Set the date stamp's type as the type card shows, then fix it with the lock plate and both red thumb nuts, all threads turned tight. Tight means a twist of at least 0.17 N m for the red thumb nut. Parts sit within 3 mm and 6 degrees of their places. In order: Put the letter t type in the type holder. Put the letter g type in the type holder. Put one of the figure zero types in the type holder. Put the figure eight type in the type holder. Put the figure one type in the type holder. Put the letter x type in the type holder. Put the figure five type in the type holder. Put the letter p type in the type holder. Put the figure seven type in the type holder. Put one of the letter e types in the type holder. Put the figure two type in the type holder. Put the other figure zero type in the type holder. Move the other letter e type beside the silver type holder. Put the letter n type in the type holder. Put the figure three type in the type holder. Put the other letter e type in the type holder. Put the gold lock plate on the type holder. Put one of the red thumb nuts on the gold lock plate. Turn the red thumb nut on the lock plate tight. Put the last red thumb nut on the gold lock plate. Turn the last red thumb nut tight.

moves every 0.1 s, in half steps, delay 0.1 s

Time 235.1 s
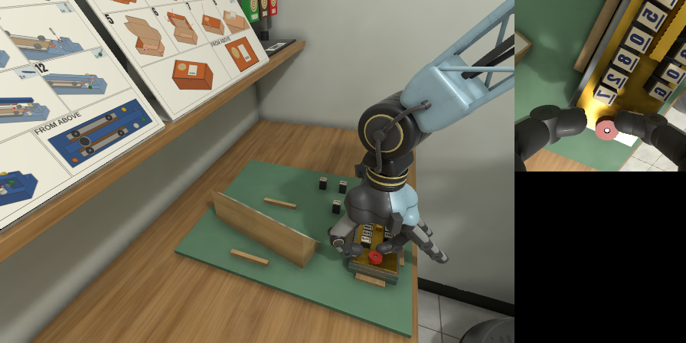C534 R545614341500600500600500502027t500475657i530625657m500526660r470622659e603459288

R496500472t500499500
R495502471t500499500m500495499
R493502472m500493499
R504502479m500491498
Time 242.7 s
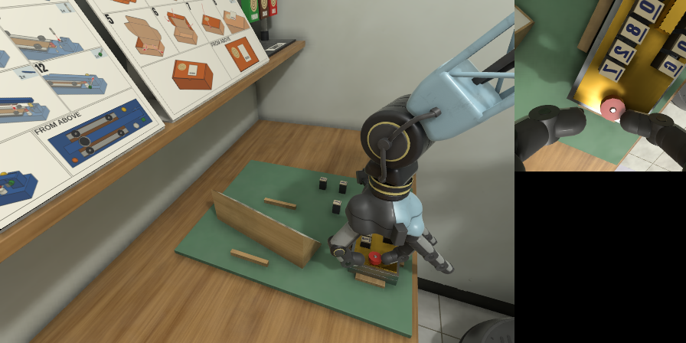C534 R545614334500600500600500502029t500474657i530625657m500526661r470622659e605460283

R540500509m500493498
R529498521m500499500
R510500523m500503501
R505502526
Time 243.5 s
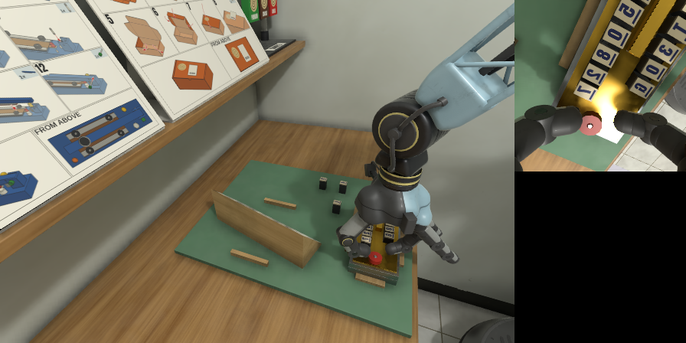C534 R550614341500600500600500503029t500471659i530625657m500523660r470622659e605457288

R479500489
R486500478t500501500
R496500478500492500500t500499500
R503500488500474500500t500498500
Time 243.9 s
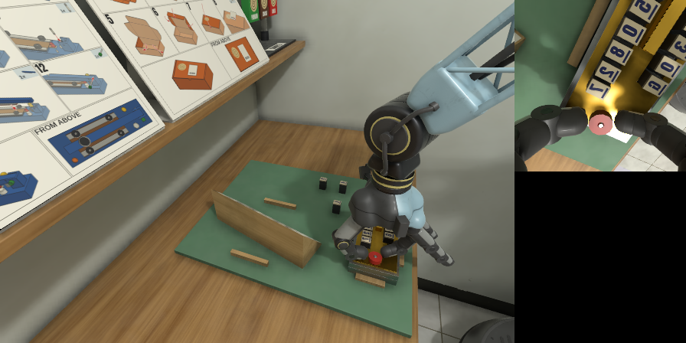C534 R548614339500600500600500503025t500476658i530625657m500524660r470622659e604459287

R502502496500466500500
R501502502500478500500
hold
hold
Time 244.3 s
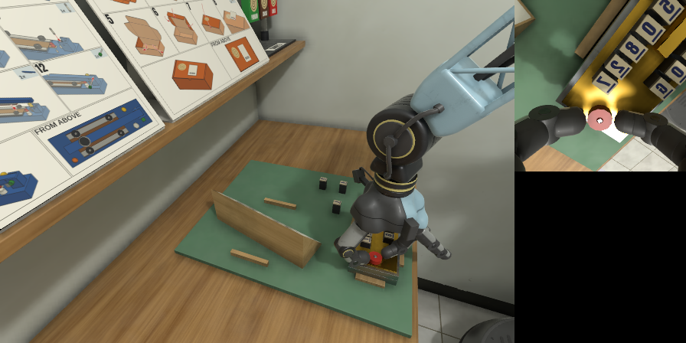C534 R548614338500600500598500520027t500474658i530625657m500524660r470622659e605457289

hold
Rt500503500m500497500r500502498
Rt500505500m500495500
Rm500495500
R500500500500502500500t500504500m500495500r500503497
R500500500500516500500t500501499i500499501m500495498r500503497
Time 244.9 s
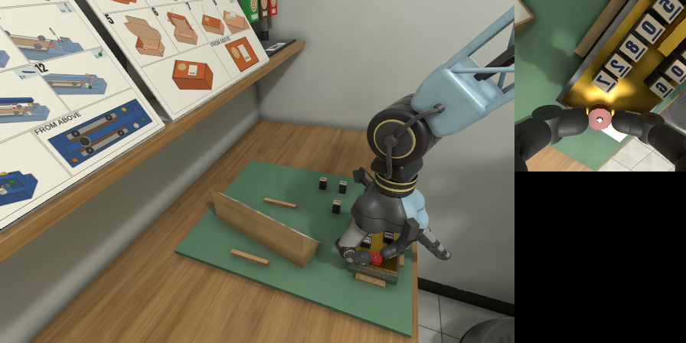C534 R548614337500600500598500520020t500477658i530625657m500521661r470621660e605457289

R500500500500532500500t500506496i500494505m500486492r500500499
R500500500500540500500t500512493i500493506m500479487r500497503
R498500501500540500500t500513492i500493506m500478486r500494505
R498500501500540500500t500514493i500492506m500477487r500494505
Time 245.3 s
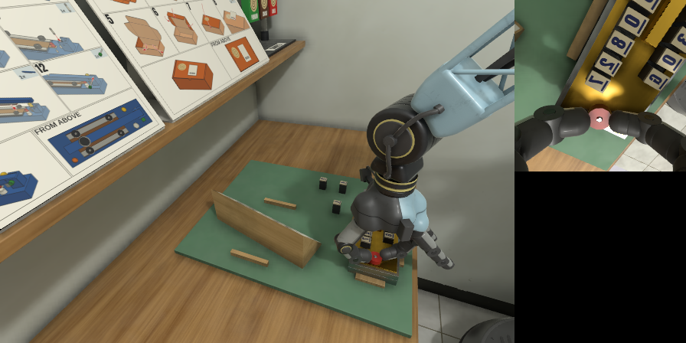C534 R548614337500600500600500498016t500479657i530620661m500518659r470617663e604459285

R498500501500540500500i500492506r500493505
R498500501501542502500i500492506r500494504
R500500500501542502500i500492505m500476486r500496503
R500500500500540500500i500492505r500495503
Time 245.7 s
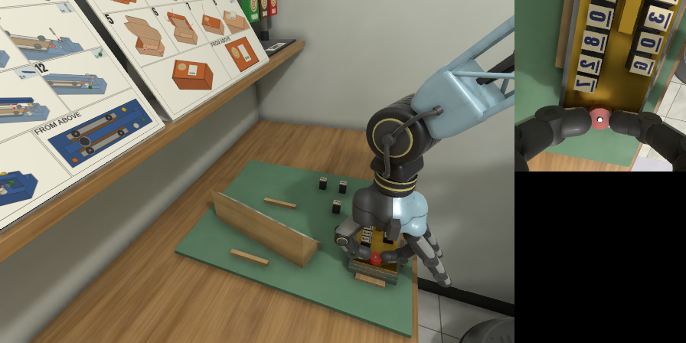C534 R548614337500600500595500469016t500480657i530611668m500519660r470610669e605462281

R498500501500540500500i500493504
R498500501500542500500i500493504r500498501
R498500501500538500500i500494503r500497502
R498500501500524500500
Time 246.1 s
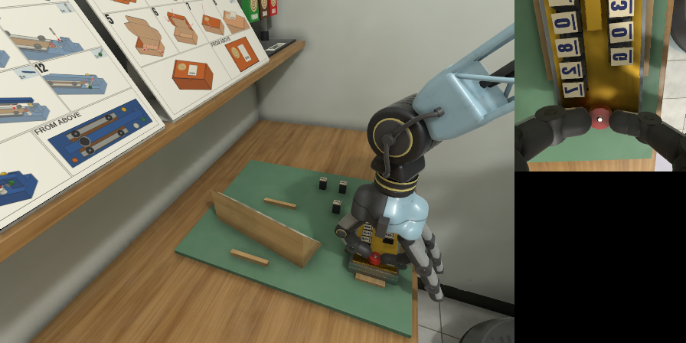C534 R548614337500600500582500443016t500480657i530602673m500518660r470606671e605464277

Ri500496501
Ri500496501r500499500
R498500501500502500500
hold
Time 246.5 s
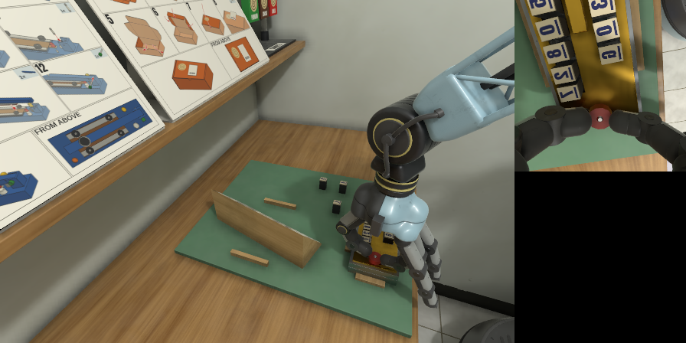C534 R548614337500600500578500438016t500480657i530597675m500519660r470603673e605465277

Ri500499501r500497501
Rt500510494m500481490
Rt500504498m500493497r500499500
Rt500499500i500500499m500500501r500502499
Rm500501500r500503499
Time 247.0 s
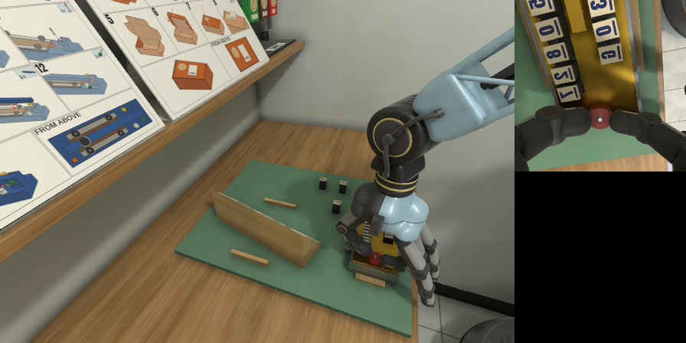C534 R548614337500600500578500437016t500480657i530595676m500519660r470601673e605465277

Rt500498500i500501499
Rt500498500m500501499
R500502500t500496500i500502499m500502499r500501499
Rt500493501i500510495m500506500r500508495
Rt500491501i500515492m500511500r500514491
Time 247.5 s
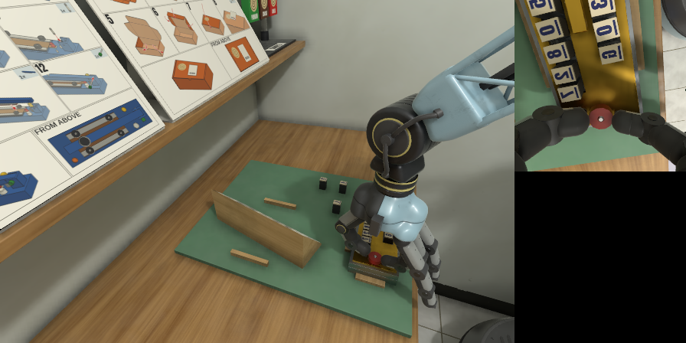C534 R548614337500600500578500437022t500477657i530596675m500522660r470603672e604465277

Rt500491501i500521488m500509500r500515489
Ri500515491m500505500r500511491
Rt500497500i500511492m500501500r500505496
Ri500508494r500504497
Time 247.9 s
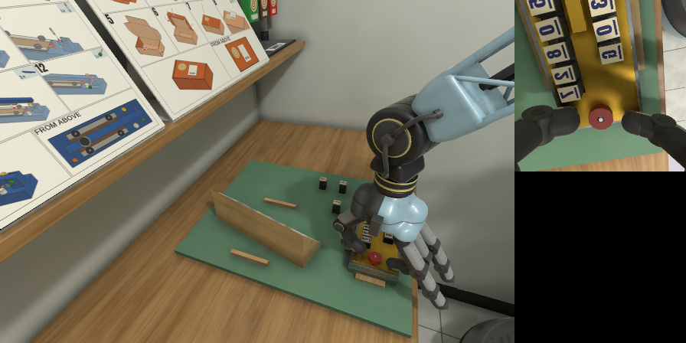C534 R548614337500600500578500437040t500468658i530618662m500531660r470616664e604465277

Ri500506495
Rr500505496
Rr500505495
R500496500i500501499
R500484500r500504496
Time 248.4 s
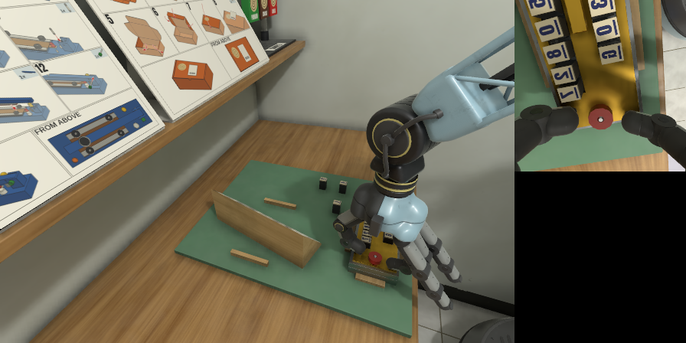C534 R548614337500600500578500437040t500467658i530624657m500531660r470621661e605465277

R502468499r500503497
R508440497r500503497
R514414495
R523398490r500503497
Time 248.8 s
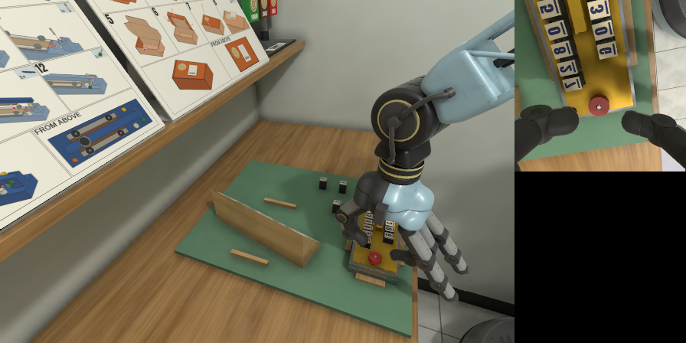C534 R549603337499600500578500437040t500467658i530625657m500531660r470619662e610457275

R531398488r500503497
R532410485r500506494
R529428485r500507494
R520456490
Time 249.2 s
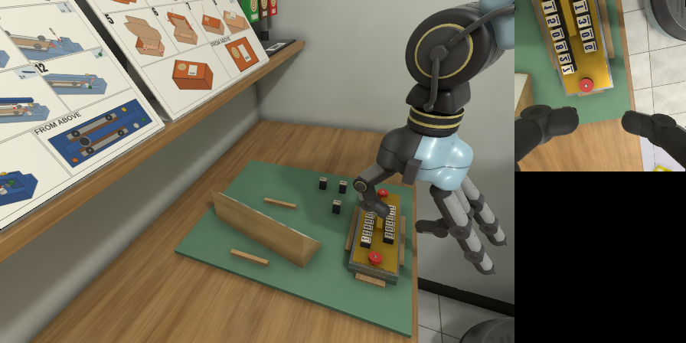C534 R554586334499600500578501437040t500467658i530625657m500531660r470618663e620447273

R514480495r500504497
Rr500503497
R502500499
hold
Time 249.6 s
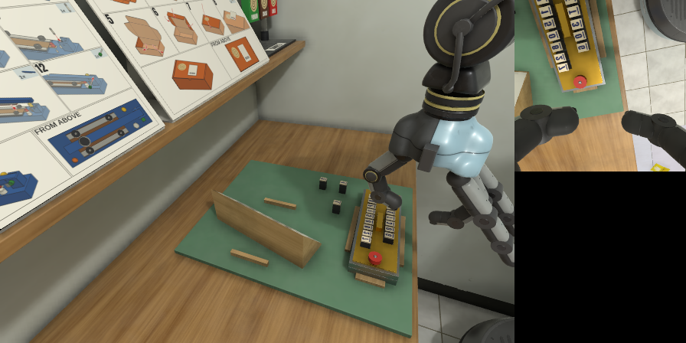C534 R557582333500600500578500437040t500467658i530625657m500531660r470624658e625443272

hold
hold
hold
hold
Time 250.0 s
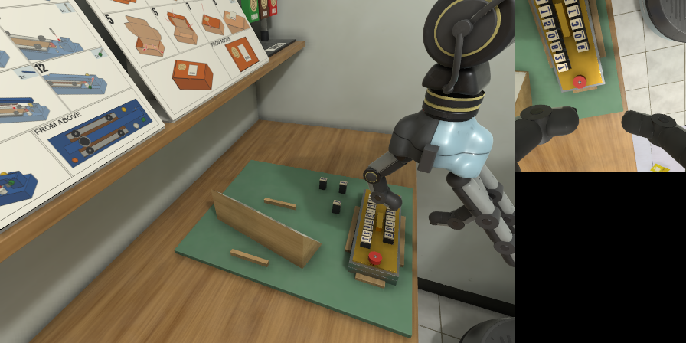C534 R557582333500600500578500437040t500467658i530625657m500531660r470625657e625443272

hold
hold
hold
hold
